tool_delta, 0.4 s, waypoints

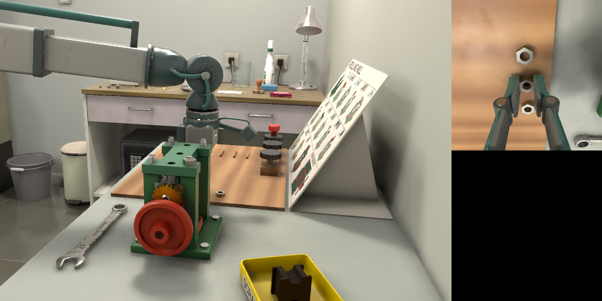R -40 311 800, 0 100 0, -14 0 -99, 16. Base. Camera 336, 1 28 96, 100 -3 0

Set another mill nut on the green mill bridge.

R496517434500500462484
